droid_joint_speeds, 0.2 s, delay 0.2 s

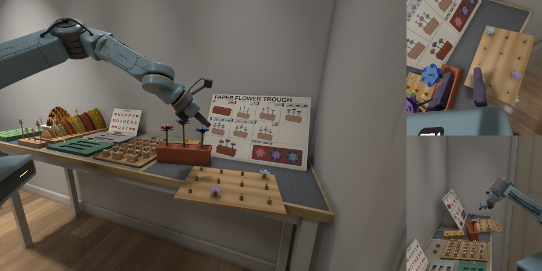R joints -37 58 -64 97 -57 -44 -67, 743 -15 968, 74 -4 -67, -5 -100 1, 39. Torso joints 508. Camera 538 -556 1084, 33 91 -26, 94 -34 2

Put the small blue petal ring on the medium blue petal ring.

[0.43, 0.40, 0.17, -0.74, -0.15, 0.24, 0.40, 0.46, 0.000]
